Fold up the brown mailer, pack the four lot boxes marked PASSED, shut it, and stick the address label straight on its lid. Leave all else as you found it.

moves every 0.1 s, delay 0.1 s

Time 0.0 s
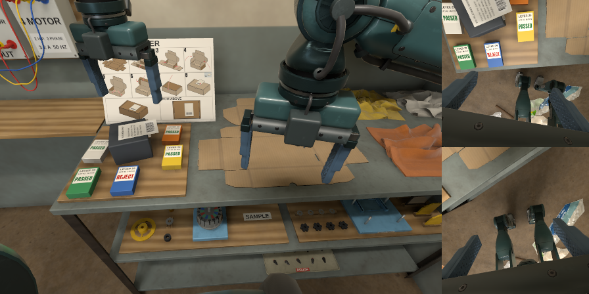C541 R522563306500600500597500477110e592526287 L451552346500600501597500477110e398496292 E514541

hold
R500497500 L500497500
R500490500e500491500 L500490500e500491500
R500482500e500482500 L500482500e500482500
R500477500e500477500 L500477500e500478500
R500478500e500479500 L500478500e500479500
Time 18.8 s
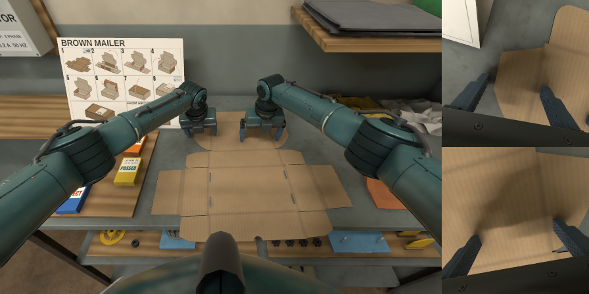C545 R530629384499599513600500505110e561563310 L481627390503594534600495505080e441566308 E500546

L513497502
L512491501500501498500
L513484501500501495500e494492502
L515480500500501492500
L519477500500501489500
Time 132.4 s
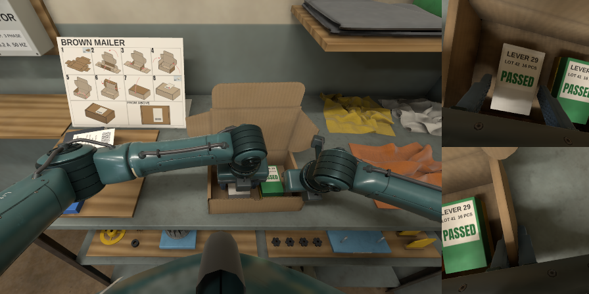C545 R547626333498590543600500505009e614574274 L509621332499597526600499505071e435573305 E500546

L498459490499499498500
L492455490496498492500
L482459494493496485500
L472467499490494477500
L467472503487493470500e435511475
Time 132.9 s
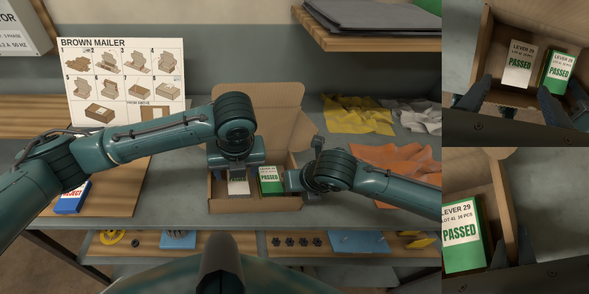C545 R547626333498590543600500505009e614574274 L503600328514597520598483510071e421570304 E500546

L466473508485493465500
L470473513485492464500
L476473518485491463500
L479473523484491462500
L480474526484492462500
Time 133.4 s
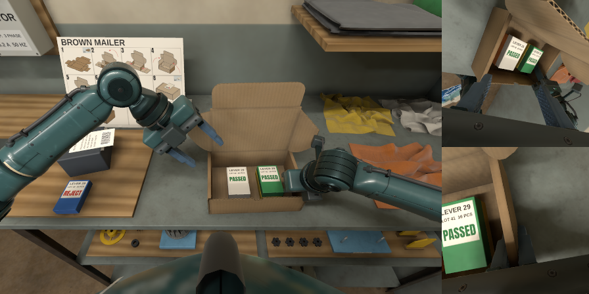C545 R547626333498590543600500505009e614574274 L487585333571571503566432533071e396579285 E500546

L481474527484491462500
L482474528484491463500
L489477529486492467500
L507486529491495478500
L519494524495498488500
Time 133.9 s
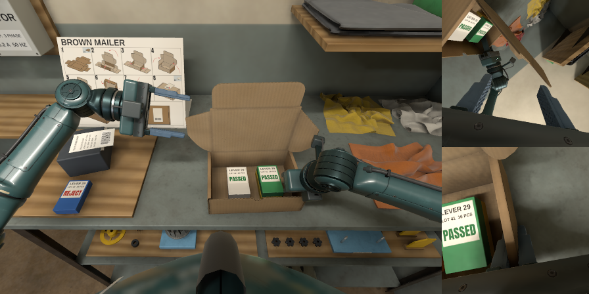C545 R547626333498590543600500505009e614574274 L478571347599513505508420560071e401590279 E500546

L515498514
hold
hold
hold
hold
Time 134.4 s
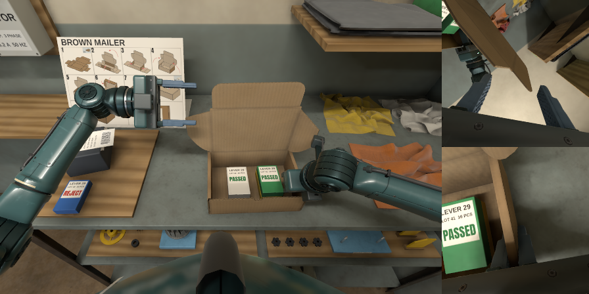C545 R547626333498590543600500505009e614574274 L483570352600507505502421561071e404590282 E500546

hold
L501502503500499500500
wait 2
L515503502500501500500
L529505503
L531504503
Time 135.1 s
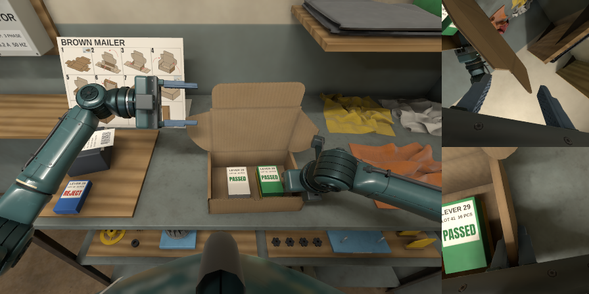C545 R547626333498590543600500505009e614574274 L487571352600507505502421561071e408591283 E500546

L525503503501500500500
L515502502507500501500
L506500503513501501500
L501499502519501501500
R501513499 L500499501523501501500
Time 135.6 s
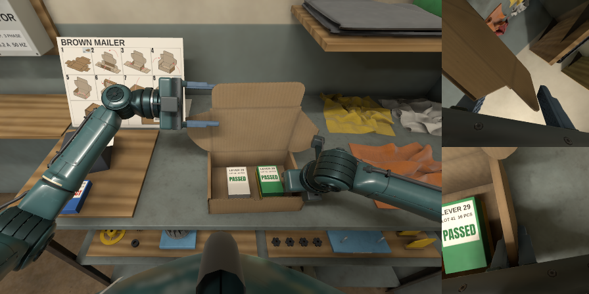C545 R547626333498590543600500505009e614574274 L496571353600507505504413549071e412592285 E500546

L500500498525502501500
L501501496525502501500
L501505495525502501500
L501509495525502501500
L501514495524502501500
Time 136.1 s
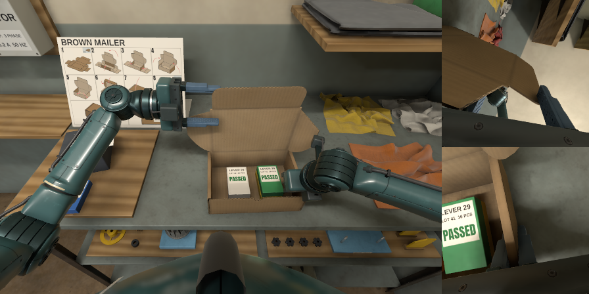C545 R547626333498590543600500505009e614574274 L496571350600507505506400505070e414595283 E500546

L501519495522502502500
L501524496519501502500
L501526497517501502500
L500525499514501502500
L500524500511501502500
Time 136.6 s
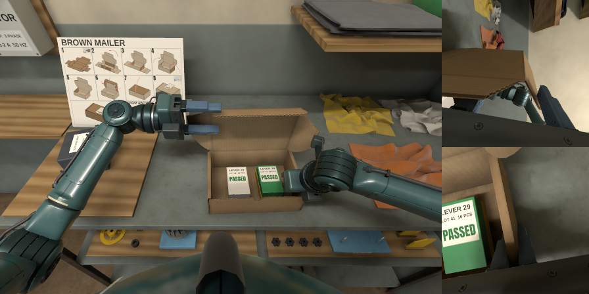C545 R547626333498590543600500505009e614574274 L496579347600506505507405469070e415600277 E500546

L500522501508501501500
L501520502505501501500
L501514503503501501500
L500508502
L493501501498500501500
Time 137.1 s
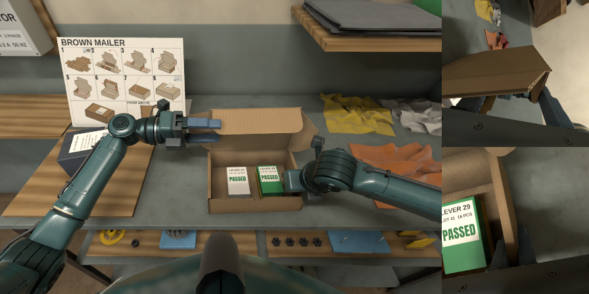C545 R547626333498590543600500505009e614574274 L496586346600506505507409458071e416602276 E500546

L484496500494499501500
L474491501489499500500e479492498
L466488502483499500500e476489499
L455490506477499499500e474487498
L451494509474497499500
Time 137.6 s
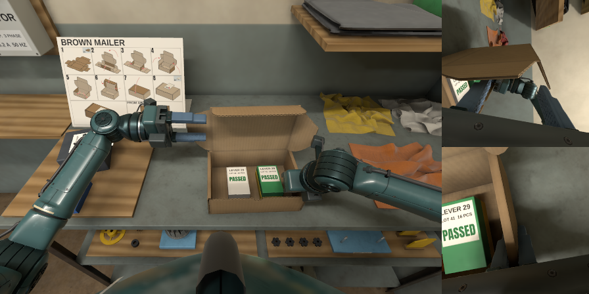C545 R547626333498590543600500505009e614574273 L484581346600507505508403477071e406598274 E500546

L467501515472489502500
L488507520472480506500
L499511522472477508500
L499512522472476508500
L498512521472476508500
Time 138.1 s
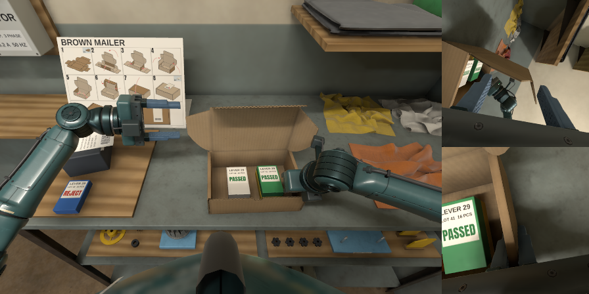C545 R547626333498590543600500505009e614574274 L472583355594521528512406531071e395591272 E500546

L498512520472475508500
L497512520472475508500
L496512519472476508500
L496512518471476508500
L497511516473477507500
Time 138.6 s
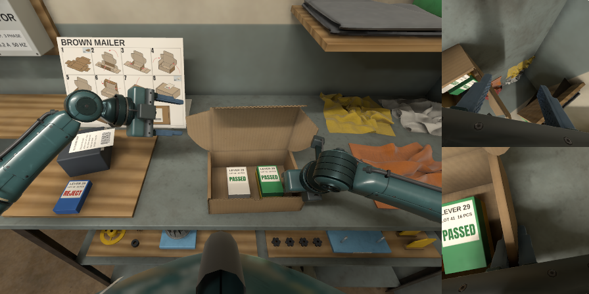C545 R547626333498590543600500505009e614574274 L470589365570554546499436577071e393581281 E500546

L498508511483484505500
hold
hold
hold
L512504500500501500497
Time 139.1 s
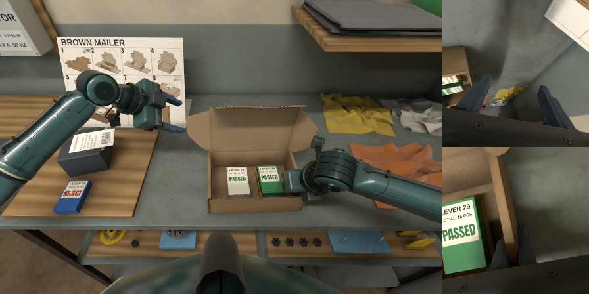C545 R547626333498590543600500505009e614574273 L469591368559567546487452587071e395579285 E500546

L522506497
L520505486500504500497
L512502476500508500500
L509500472499512500497
L512499473499515499500
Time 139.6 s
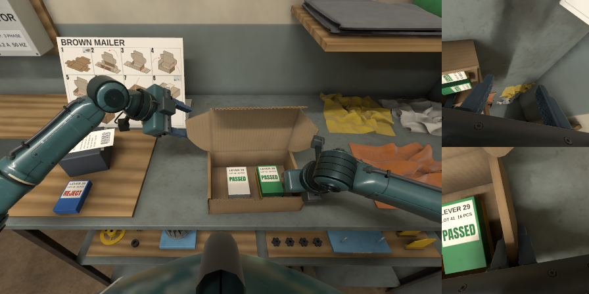C545 R547626333498590543600500505009e614574273 L477593361562567541495452587062e396581284 E500546

L516497476500518499497
L520496478500520500500
L525496483499520500500
L527497488499519500500
L528499494499518500500
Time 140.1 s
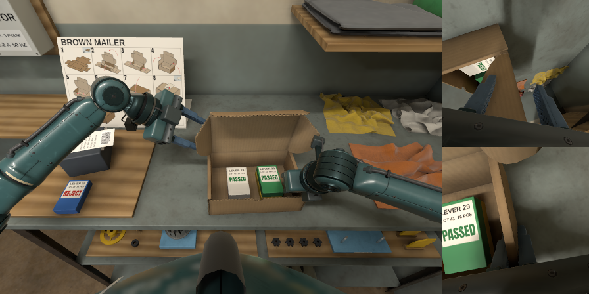C545 R547626333498590543600500506009e614574273 L487591349572567517525452584058e401581288 E500546

L527501499499516500500
L525502503499509499497
L522501505500503499500
L515501505500500500500
L509501504
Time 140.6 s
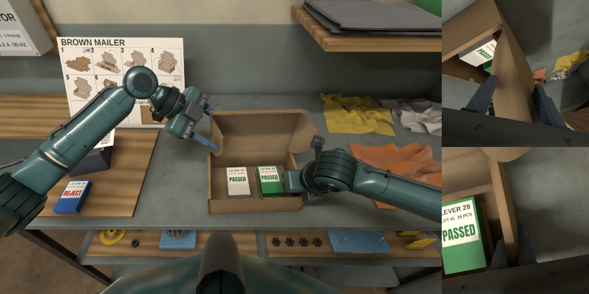C545 R547626333498590543600500506009e614574273 L499591348574567503540452578056e411580295 E500546

hold
hold
hold
R502491495497501500540 L489500504
R502471491495501500540 L477498506
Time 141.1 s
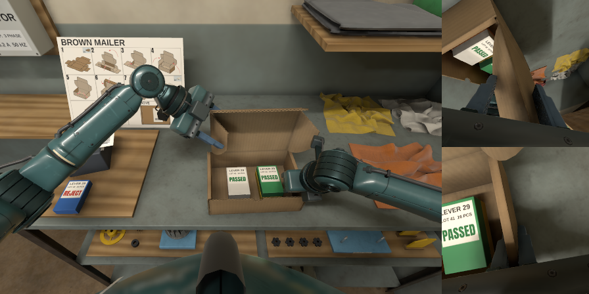C545 R547626333498590543600500506009e614574273 L500590349574567503540452578056e411580295 E500546

R502452491495502502540 L470495507
R503453490492505506537 L471495506
R507465492485512516500 L482498505
R509477495478518525500
R510483496475522530500
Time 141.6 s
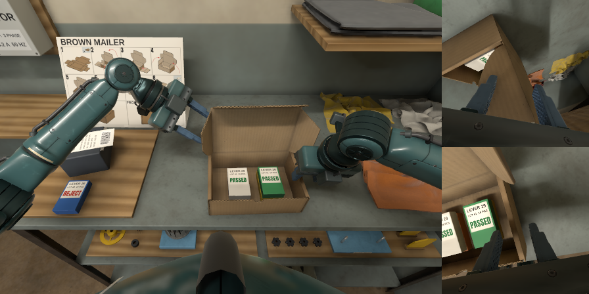C546 R550606327487596525598516491051e619565272 L488589352574567503540452579055e405578292 E500546

R510485498475523532500
R510485499475522532500e512490481
R511484502475522531500e509494484
R515482511477520528500
R519482521481517524500
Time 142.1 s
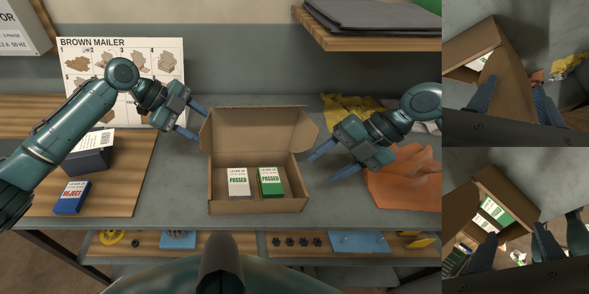C545 R556596328439579498563548439056e624562263 L488589352574567503540452579055e405578293 E500546

R517484535489510514500
R510487545496503504500
R494489547
R478492541
R465495524
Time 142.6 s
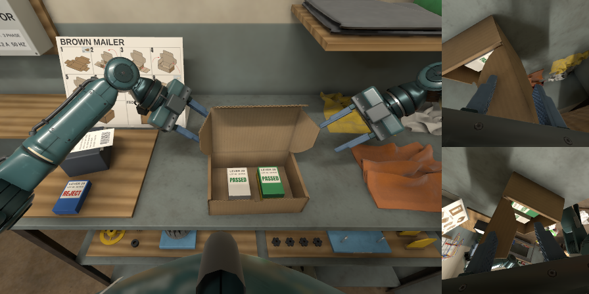C546 R560589349425566496546548425056e613565280 L488589352574567503540452579055e405578292 E500546

R462497508
R476498500
R491500499
R499501500
hold
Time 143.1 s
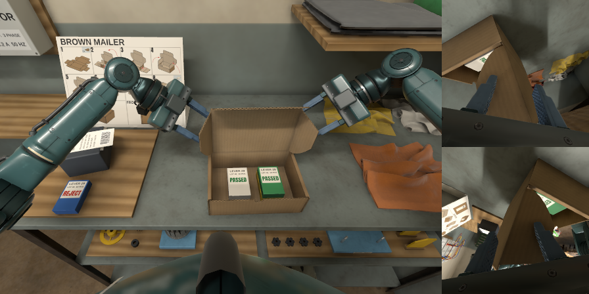C545 R547587352426567497546547425056e609566285 L488589352574567503540452579055e405578292 E500546

hold
hold
L500500499
L499499498
hold
hold
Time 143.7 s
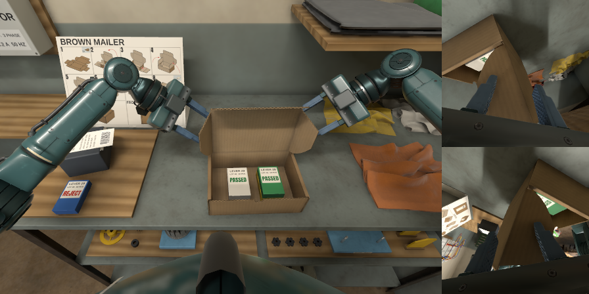C545 R548587353426567497546548425056e609566285 L488588351574567503540452579055e405578292 E500546

hold
R490501493 L511499493
R482501485 L520498486
R485503480 L518500480
R494505478e512500484 L508504477
R498510475 L503511474
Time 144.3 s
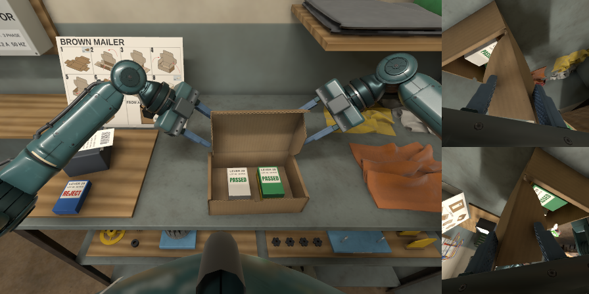C546 R542588346426567497547548425056e612568280 L494588345574567503540452578056e405580291 E500546

R500514474 L502515473
R501518477 L501519477
R501519482 L501521482
R501517488 L500522489
R501513493 L501522495
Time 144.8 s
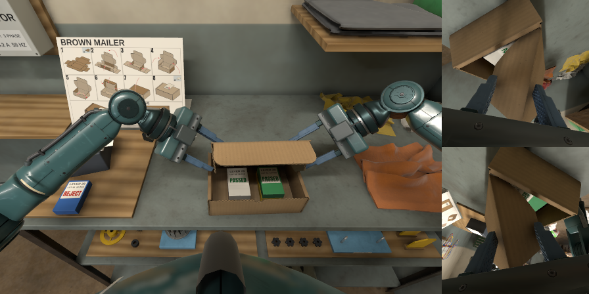C545 R543597334426567496547548425056e618569270 L494597333575567504539452578056e401586283 E500546

R501505497 L500522499
R502499500 L500520501
L498518501
L497515501
L497511501
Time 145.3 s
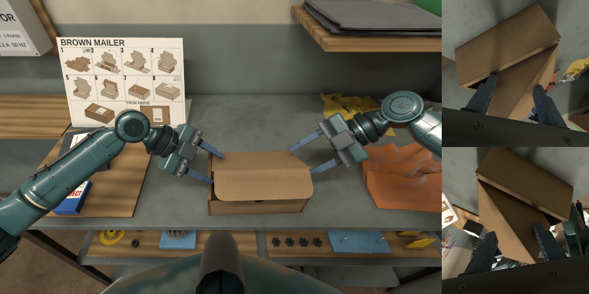C545 R543599333426567496547548425056e618569269 L494605333575566504539451578056e400589280 E500546

L497510500
hold
L499509500
hold
hold
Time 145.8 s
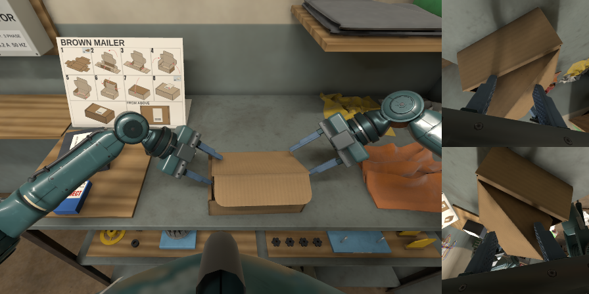C545 R544599333426567496547547426056e618569269 L493606333575566504539451578056e400589280 E500546

R508483497499503500500
R514468493498507500500
R505467488496515498500
R490474484493523496500
R481477482492527496500
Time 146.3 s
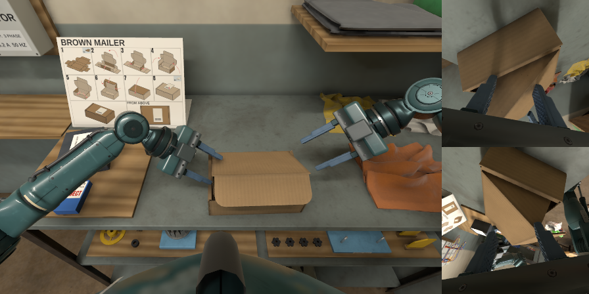C545 R546587329428569505535543417056e624561263 L493606333575566504539452578056e400588280 E500546

R478480481493527496500
R471490480494520497500
R464500481496512499500
R459508482498506500500
R461511483
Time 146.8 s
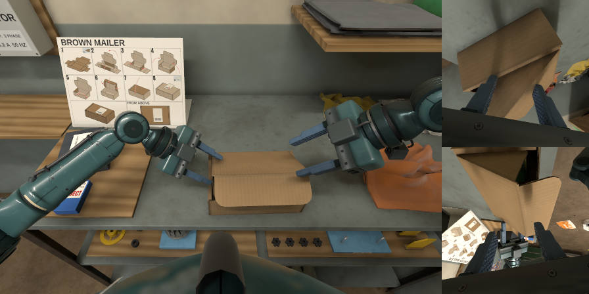C545 R530582318437574523505533406056e623561266 L494606333575566503539452578056e400588280 E500546

R476508490
R492503497
hold
hold
hold
